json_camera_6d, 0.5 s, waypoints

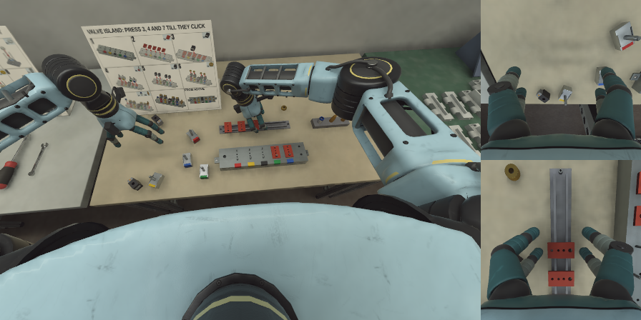R 75 -157 642, 42 32 85, 9 92 -39, 61, tips 19 -39 131, 19 38 131, -19 39 131, -19 -38 131. L -326 -72 517, 0 39 92, 100 -9 4, 112, tips 19 66 131, 19 -66 131, -19 -66 131, -19 66 131. Base. Camera 571, 0 -40 -92
{"right": {"position": [0.075, -0.157, 0.642], "rotation": [0.902, -0.244, -0.356, 0.093, 0.916, -0.391], "gripper": 0.061, "thumb": [0.019, -0.039, 0.131], "index": [0.019, 0.038, 0.131], "middle": [-0.019, 0.039, 0.131], "ring": [-0.019, -0.038, 0.131]}, "left": {"position": [-0.326, -0.072, 0.517], "rotation": [-0.094, -0.915, 0.393, 0.996, -0.087, 0.036], "gripper": 0.112, "thumb": [0.019, 0.066, 0.131], "index": [0.019, -0.066, 0.131], "middle": [-0.019, -0.066, 0.131], "ring": [-0.019, 0.066, 0.131]}, "base": [0.000, 0.000, 0.000]}

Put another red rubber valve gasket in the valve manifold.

{"right": {"position": [0.075, -0.152, 0.656], "rotation": [0.902, -0.245, -0.357, 0.093, 0.915, -0.392], "gripper": 0.061, "thumb": [0.019, -0.038, 0.131], "index": [0.019, 0.039, 0.131], "middle": [-0.019, 0.038, 0.131], "ring": [-0.019, -0.038, 0.131]}, "left": {"position": [-0.326, -0.073, 0.517], "rotation": [-0.093, -0.915, 0.392, 0.996, -0.086, 0.037], "gripper": 0.112, "thumb": [0.019, 0.066, 0.131], "index": [0.019, -0.066, 0.131], "middle": [-0.019, -0.066, 0.131], "ring": [-0.019, 0.066, 0.131]}, "base": [0.000, 0.000, 0.000]}
